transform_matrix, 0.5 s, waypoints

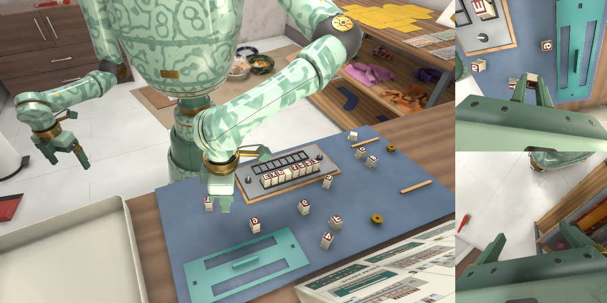R 366 -303 2, 0 0 -100, 0 100 0, 110. L 483 240 88, 1 0 -100, 99 16 1, 19. Base. Camera 829 348 585, -70 -19 -69, -22 97 -5
right matrix: -1.000 0.000 -0.001 0.366 0.000 1.000 0.001 -0.303 0.001 0.001 -1.000 0.002; gripper: 0.110
left matrix: -0.157 0.988 0.012 0.483 0.988 0.157 0.005 0.240 0.003 0.013 -1.000 0.088; gripper: 0.019
base: 0.000 0.000 0.000

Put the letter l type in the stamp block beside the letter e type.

right matrix: -1.000 0.000 0.000 0.365 0.000 1.000 0.000 -0.303 0.000 0.000 -1.000 0.002
left matrix: -0.455 0.890 0.002 0.355 0.890 0.455 -0.001 0.279 -0.002 0.001 -1.000 0.094; gripper: 0.011
